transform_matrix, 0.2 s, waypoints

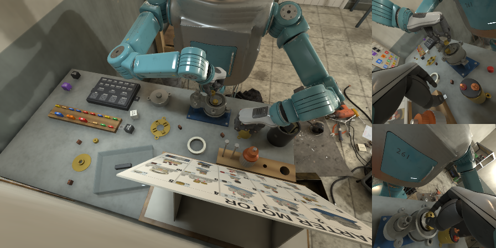R 382 43 146, -1 1 -100, -78 63 2, 5, tips 15 32 124, 16 61 125, 7 44 63. L 513 178 134, 0 1 -100, 2 100 1, 14, tips 15 -26 124, 15 -68 125, 7 -43 74. Base. Camera 847 83 668, -49 -16 -85, -26 97 -4
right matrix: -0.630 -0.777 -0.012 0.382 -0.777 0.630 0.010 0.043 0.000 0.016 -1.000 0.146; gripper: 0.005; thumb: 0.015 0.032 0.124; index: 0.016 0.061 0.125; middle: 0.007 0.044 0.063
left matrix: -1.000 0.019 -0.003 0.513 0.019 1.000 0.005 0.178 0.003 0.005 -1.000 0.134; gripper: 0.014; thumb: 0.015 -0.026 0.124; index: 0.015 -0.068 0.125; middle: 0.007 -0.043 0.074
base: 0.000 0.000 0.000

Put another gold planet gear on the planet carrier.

right matrix: -0.617 -0.787 -0.016 0.379 -0.787 0.617 0.010 0.045 0.002 0.019 -1.000 0.141; gripper: 0.000; thumb: 0.017 0.045 0.120; index: 0.018 0.049 0.121
left matrix: -1.000 0.019 -0.003 0.513 0.019 1.000 0.005 0.177 0.003 0.005 -1.000 0.134; thumb: 0.016 -0.026 0.124; index: 0.015 -0.067 0.125; middle: 0.006 -0.044 0.073
